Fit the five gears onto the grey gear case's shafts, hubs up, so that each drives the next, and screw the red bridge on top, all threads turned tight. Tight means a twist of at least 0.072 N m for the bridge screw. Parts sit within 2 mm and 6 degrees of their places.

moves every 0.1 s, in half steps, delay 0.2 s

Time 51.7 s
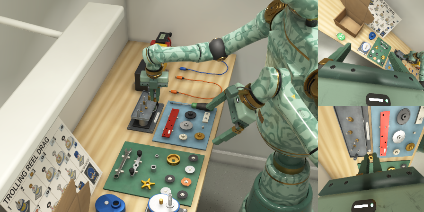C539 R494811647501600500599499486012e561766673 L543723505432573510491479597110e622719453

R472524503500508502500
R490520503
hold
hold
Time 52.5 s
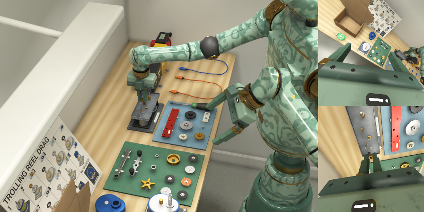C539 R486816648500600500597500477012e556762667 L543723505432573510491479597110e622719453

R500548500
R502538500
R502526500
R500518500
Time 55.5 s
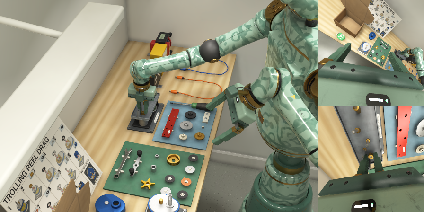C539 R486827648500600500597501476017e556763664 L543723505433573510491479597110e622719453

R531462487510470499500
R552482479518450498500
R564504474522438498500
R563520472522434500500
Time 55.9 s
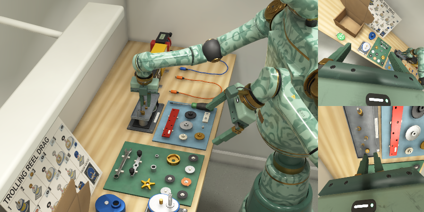C539 R492819645499600508600501498017e560767668 L543723505433573510491479597110e622719453

R563528470522434504500
R561528470521436508503
R559526470519436510500
R559526468517434512500
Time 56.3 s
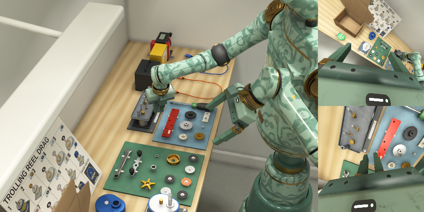C539 R504823639490597521591501541017e567773671 L543723505433573510491479597110e622719453

R557526468516436515500
R557526466514436517500
R555526464512438517500
R551526467510442517500
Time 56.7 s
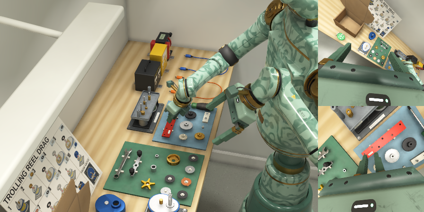C539 R517829632468592523560501580020e576777677 L543723505433573510491479597110e622719453

R538528474505458514500
R523530486501476508500
R510520495
R502506500500498500500
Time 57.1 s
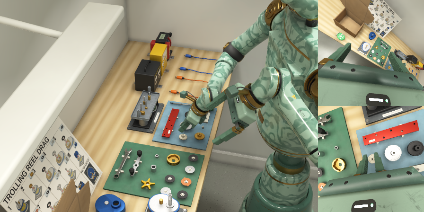C539 R528836625450586512524500597020e583778685 L543723505432573510491479597110e622719453

hold
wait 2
R498498500
hold
hold
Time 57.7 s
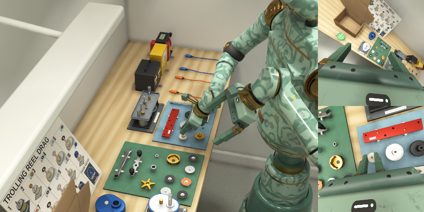C539 R528837625450586512523500597020e583778685 L543723505432573510491479597110e622719453

hold
R498514502
R498528502
R500530500
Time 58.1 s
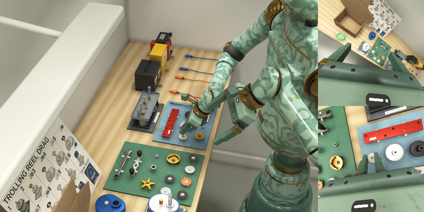C539 R528837625450586512523500597020e582778685 L543723505432573510491479597110e622719453

R500524500
hold
R500502502
hold
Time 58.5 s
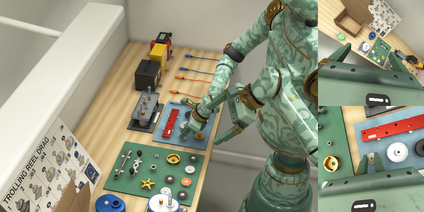C539 R527843625450586512523500597020e583779683 L543723505433573510491479597110e622719453

R500500500500500500481
hold
hold
hold
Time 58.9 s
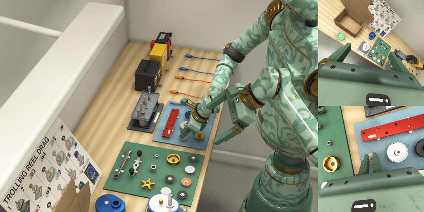C539 R527843625450586512523500597012e583779683 L543723505433573510491479597110e622719453

hold
hold
hold
R502500500
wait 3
R500484502500502500500
R494466505500504500500
R477456514500514500500
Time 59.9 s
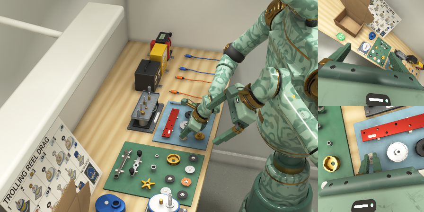C539 R528843625450586512524500597012e583778684 L543723505433573510491479597110e622719453

R459454528500524500500
R447456535500530500500
R443460538500532500500
R443462538500534500500
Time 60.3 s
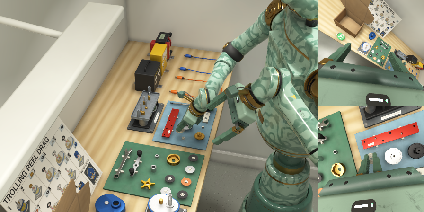C539 R521833630452586518536500593012e580777683 L543723505432573510491479597110e622719453

R445464536500534500500
R443462536502534500500
R443462538502534500500
R445462538500534500500
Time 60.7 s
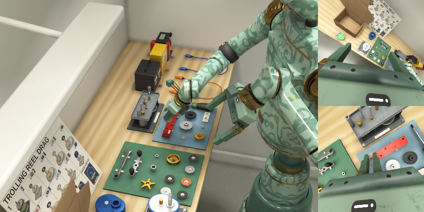C539 R510826637457586528556501583012e576776680 L543723505432573510491479597110e622719453

R447462535500532500500
R445462536500532500500
R445466536500534502500
R447480535500532502500
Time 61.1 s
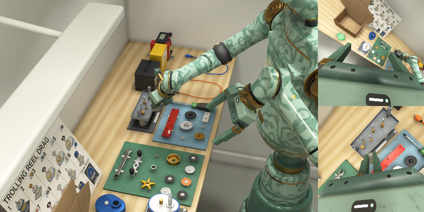C539 R495816646468586540578500563012e566772672 L543723505432573510491479597110e622719453

R453496531502528500500
R468512521500520500500
R483522512500510502500
R494516505
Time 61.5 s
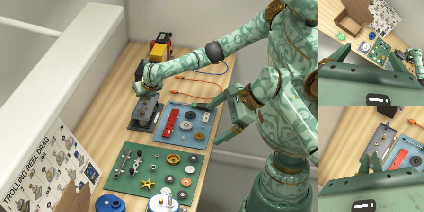C539 R485813653478586546589499545012e559767666 L543723505432573510491479597110e622719453

R500504502500500502500
hold
hold
R500510500
